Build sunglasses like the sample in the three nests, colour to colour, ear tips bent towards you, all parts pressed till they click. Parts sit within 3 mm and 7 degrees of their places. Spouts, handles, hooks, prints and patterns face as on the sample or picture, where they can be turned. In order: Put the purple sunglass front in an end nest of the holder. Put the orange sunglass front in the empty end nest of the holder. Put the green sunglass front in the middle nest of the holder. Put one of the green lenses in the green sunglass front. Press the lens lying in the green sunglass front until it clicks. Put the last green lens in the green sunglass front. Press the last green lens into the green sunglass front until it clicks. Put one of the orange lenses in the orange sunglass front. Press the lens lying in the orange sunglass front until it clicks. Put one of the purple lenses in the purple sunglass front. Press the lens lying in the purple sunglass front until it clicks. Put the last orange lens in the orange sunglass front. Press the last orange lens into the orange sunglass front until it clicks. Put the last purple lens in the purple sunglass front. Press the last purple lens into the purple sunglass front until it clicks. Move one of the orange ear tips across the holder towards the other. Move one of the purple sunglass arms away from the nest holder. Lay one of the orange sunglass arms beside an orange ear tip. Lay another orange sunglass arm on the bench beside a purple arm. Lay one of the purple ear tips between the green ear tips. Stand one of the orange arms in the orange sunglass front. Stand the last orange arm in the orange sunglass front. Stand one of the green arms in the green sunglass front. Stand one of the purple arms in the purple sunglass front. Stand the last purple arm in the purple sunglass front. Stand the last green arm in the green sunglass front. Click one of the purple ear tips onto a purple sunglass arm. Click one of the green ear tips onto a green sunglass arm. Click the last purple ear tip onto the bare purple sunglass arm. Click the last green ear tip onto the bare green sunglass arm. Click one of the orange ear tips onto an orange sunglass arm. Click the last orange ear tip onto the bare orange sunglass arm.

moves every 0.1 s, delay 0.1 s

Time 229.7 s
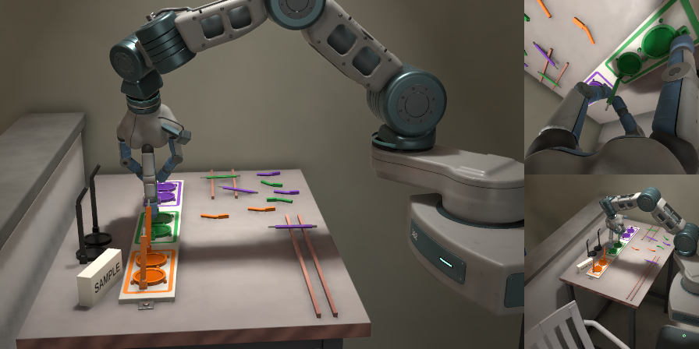C518 R451604562500593537400503491006t500487658i616500645m500512658r384500645e515520535

hold
hold
hold
Rt500501500m500498499r501500500
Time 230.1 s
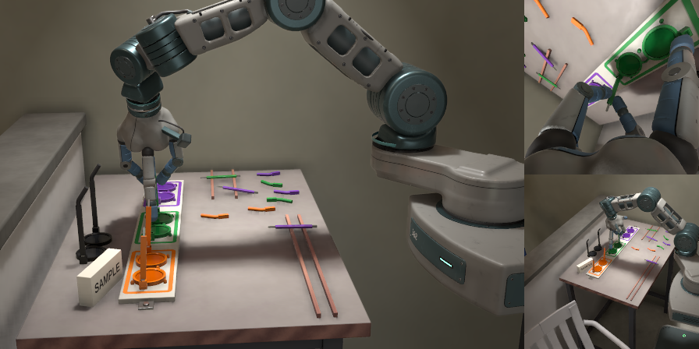C518 R451604562500593537400503491006t500488657i616500645m500513658r383500644e515520535

Rt500501500m500499500r501500500
Rt500498500m500502500
Rt500496500m500504500r499500500
Rt500494500i501500499m500506500
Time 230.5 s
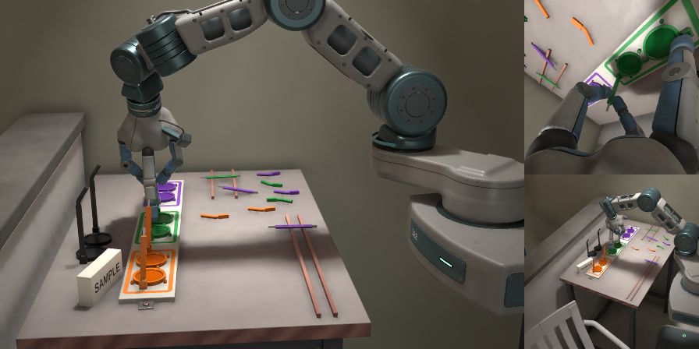C518 R451604562500593537400503491008t500487657i616500645m500514658r384500645e515520535

Ri505500496m500505499r496500497
Ri506500495m500503499r495500495
Ri506500495r494500495
Ri504500496
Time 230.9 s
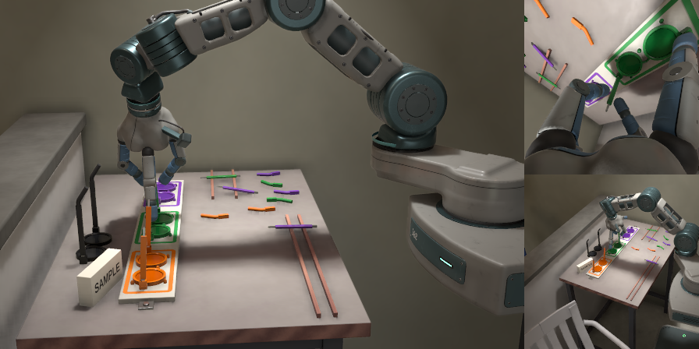C518 R451604562500593537400503491018t500482657i620500641m500519657r380500642e515520535

Rr497500497
R500498498
R501493493i501500499
R501488489
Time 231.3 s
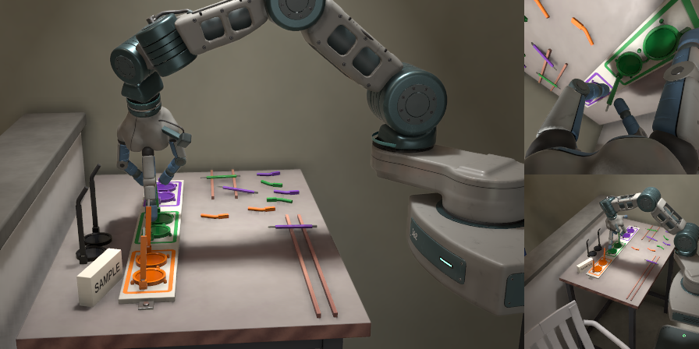C518 R451604561500593537400503491018t500482658i623500639m500519657r376500639e515519534

R501487489
R500489491
R501493495
R500496497
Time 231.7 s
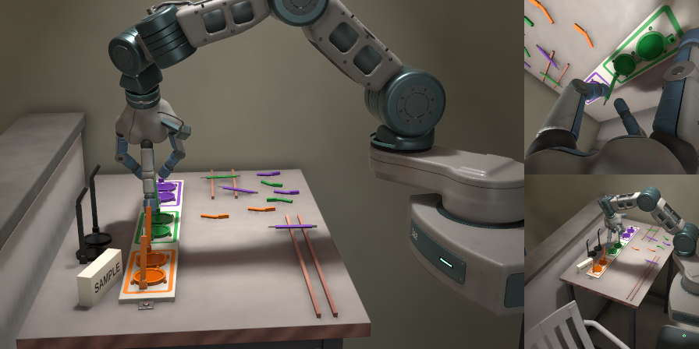C518 R451599557500593537400503491018t500482658i624500639m500519657r376500638e516517532

R500499499
hold
hold
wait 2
R507501499499495500500
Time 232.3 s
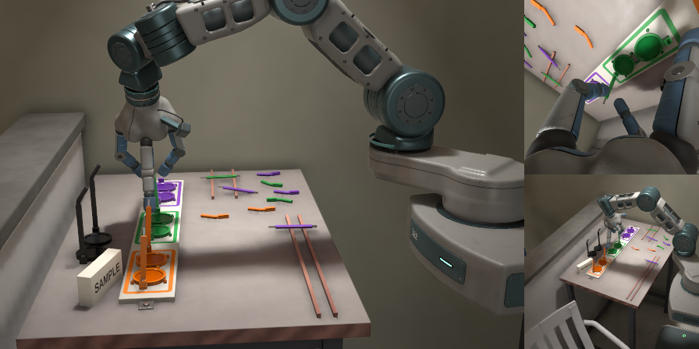C518 R451599557500593537400503491018t500482657i624500639m500519657r376500638e516517531

R516503498498489499500
R529504496495482499500
R537506494493476499500
R543507494492471498500
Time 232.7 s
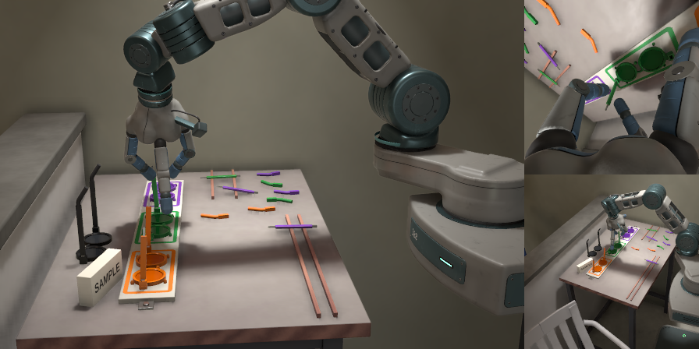C518 R459600555494594533404504472018t500482657i624500639m500519657r376500638e530510538

R546508493492468497500
R546509492492468496500
R546509493492468495500
R545509494493468494500
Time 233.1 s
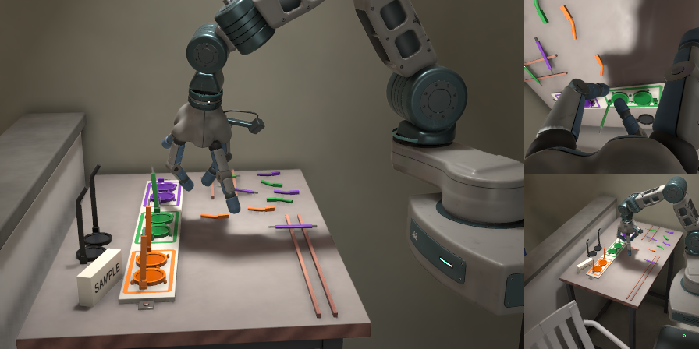C518 R478604552487597519426502433018t500482658i624500638m500519657r376500638e549503546

R544509493494468493500
R544509493495468492500
R544509493495469492500
R542509493496470492500
